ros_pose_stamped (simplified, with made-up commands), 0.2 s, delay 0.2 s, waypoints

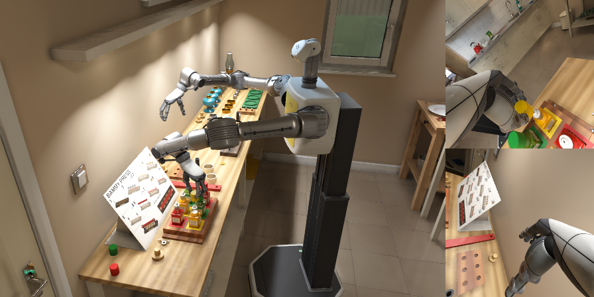R 682 -333 1164, 0 0 -100, 88 48 0, 104, tips 9 -10 133, 25 112 135, 6 113 135, -11 113 131. L 566 230 1045, -1 0 -100, 79 -61 -1, 23, tips 15 -30 134, 27 -69 135, 7 -70 135, -11 -47 60. Base. Camera 506 1441 1915, -4 -88 -48, -100 5 0
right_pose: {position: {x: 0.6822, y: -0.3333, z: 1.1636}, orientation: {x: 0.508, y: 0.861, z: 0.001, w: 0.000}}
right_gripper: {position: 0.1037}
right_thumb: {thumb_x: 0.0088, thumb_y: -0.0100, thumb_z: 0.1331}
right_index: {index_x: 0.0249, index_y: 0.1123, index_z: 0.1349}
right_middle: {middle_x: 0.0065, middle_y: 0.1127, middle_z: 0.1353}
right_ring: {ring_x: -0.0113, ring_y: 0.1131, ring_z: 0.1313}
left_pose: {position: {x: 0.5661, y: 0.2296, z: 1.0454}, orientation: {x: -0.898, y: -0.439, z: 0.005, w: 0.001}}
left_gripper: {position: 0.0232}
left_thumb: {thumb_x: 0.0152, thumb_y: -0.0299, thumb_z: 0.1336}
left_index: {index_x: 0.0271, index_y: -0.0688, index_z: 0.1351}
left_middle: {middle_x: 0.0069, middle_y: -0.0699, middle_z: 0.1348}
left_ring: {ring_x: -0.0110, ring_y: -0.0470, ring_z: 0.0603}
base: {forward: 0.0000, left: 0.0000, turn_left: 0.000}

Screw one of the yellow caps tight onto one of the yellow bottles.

right_pose: {position: {x: 0.6820, y: -0.3345, z: 1.1633}, orientation: {x: 0.508, y: 0.861, z: 0.001, w: 0.000}}
right_ring: {ring_x: -0.0114, ring_y: 0.1131, ring_z: 0.1314}
left_pose: {position: {x: 0.5698, y: 0.2371, z: 1.0329}, orientation: {x: -0.899, y: -0.437, z: 0.003, w: 0.001}}
left_gripper: {position: 0.0095}
left_thumb: {thumb_x: 0.0192, thumb_y: -0.0638, thumb_z: 0.1197}
left_index: {index_x: 0.0233, index_y: -0.0502, index_z: 0.1282}
left_middle: {middle_x: 0.0060, middle_y: -0.0523, middle_z: 0.1269}
left_ring: {ring_x: -0.0110, ring_y: -0.0464, ring_z: 0.0602}
base: {forward: 0.0000, left: -0.0002, turn_left: 0.000}
